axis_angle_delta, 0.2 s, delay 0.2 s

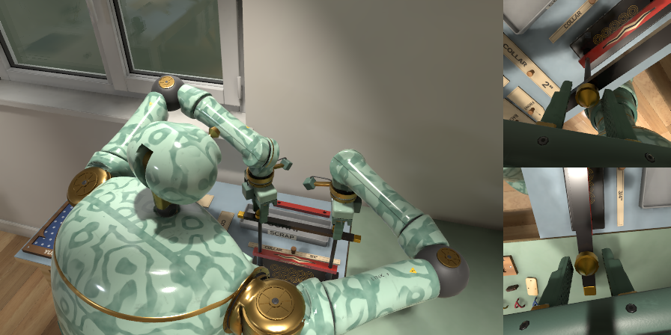R 463 -168 263, 0 -1 -100, 87 50 -1, 37. L 385 26 263, 0 1 -100, -49 -87 -1, 38. Base. Camera -201 -424 1032, 60 49 -64, 62 -78 -1

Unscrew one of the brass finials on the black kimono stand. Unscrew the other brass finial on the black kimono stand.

right position: 0.1 0.0 0.1; rotation: 0.00 0.00 -1.00 48.9
left position: 0.0 0.0 0.0; rotation: 0.00 0.00 -1.00 48.9
base: 0.0 0.0 0.0
